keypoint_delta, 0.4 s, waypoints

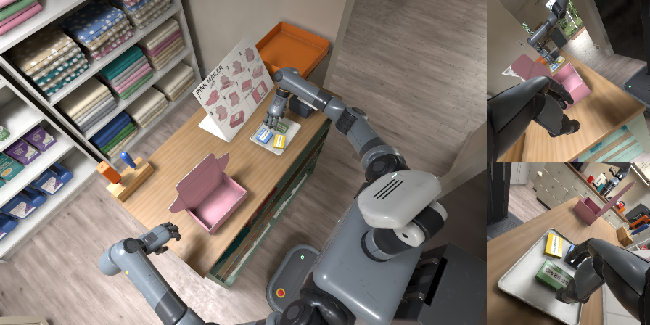R 98 1065 786, 1 100 1, -59 1 -81, 58, tips 17 10 124, 27 83 125, 6 84 125, -16 83 121. L -318 979 211, 7 99 10, -66 12 -74, 34, tips 17 -21 124, 26 -72 125, 6 -72 124, -15 -72 121. Base. Camera 1970, -5 88 47, 100 6 0

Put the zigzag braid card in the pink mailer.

R500530500502500504497500497t500500500i500500500m500500500r500501500 L500500500497501497503500503t500500500i501500500m500500500r500500500 B500500500
